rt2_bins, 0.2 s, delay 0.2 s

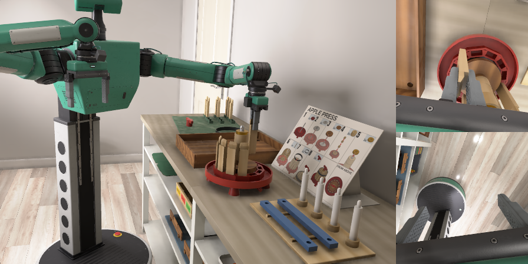R 463 -328 321, 0 0 -100, 0 -100 0, 110. L 724 226 203, 0 0 -100, 82 -57 0, 13. Base. Camera 1413 -971 530, -61 75 -26, 77 64 5

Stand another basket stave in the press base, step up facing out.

0 128 128 128 128 128 128 0 150 93 129 127 129 147 255 128 128 128
